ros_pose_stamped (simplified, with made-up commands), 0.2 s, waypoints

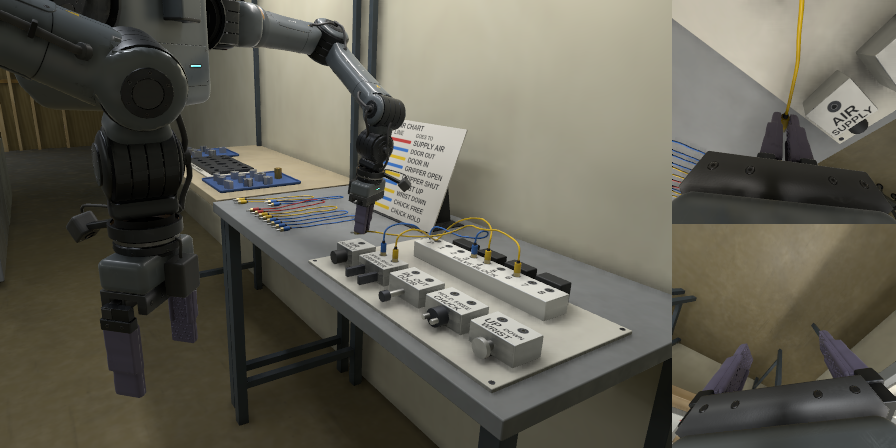R 261 -383 157, 0 0 -100, 0 100 0, 94. L 340 390 67, -13 5 -99, -30 -95 0, 11. Base. Camera 549 -805 456, -21 93 -30, 97 23 1
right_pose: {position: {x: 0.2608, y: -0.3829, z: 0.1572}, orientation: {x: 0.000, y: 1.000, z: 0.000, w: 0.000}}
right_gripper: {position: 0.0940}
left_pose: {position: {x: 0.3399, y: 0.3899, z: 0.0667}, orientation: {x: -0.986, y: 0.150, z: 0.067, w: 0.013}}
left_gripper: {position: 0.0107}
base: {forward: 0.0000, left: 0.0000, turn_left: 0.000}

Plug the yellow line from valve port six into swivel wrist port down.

right_pose: {position: {x: 0.2609, y: -0.3834, z: 0.1574}, orientation: {x: 0.000, y: 1.000, z: 0.000, w: 0.000}}
left_pose: {position: {x: 0.3491, y: 0.3807, z: 0.1127}, orientation: {x: -0.987, y: 0.155, z: 0.048, w: 0.008}}
left_gripper: {position: 0.0000}
base: {forward: 0.0000, left: 0.0001, turn_left: -0.001}
